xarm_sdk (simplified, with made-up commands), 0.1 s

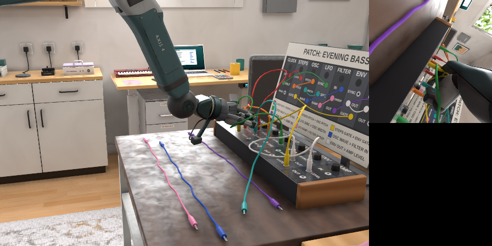R 764 -195 901, 60 -75 -30, 78 62 0, 0, tips 17 36 106, 19 54 109, 7 45 63. Camera -10 -821 1188, 61 75 -28, 78 -63 -1
arm.set_servo_cartesian([764.0, -195.4, 900.9, -179.9, 72.6, 128.7])
arm.set_gripper_position(0)
arm.move_thumb(16.9, 36.2, 106.4)
arm.move_index(18.7, 54.1, 108.6)
arm.move_middle(6.7, 45.0, 62.6)

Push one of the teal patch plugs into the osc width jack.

arm.set_servo_cartesian([763.4, -194.4, 892.4, -179.4, 72.8, 129.2])
arm.set_gripper_position(5)
arm.move_thumb(20.9, 57.7, 92.3)
arm.move_index(23.8, 33.2, 92.6)
arm.move_middle(6.7, 44.8, 63.1)
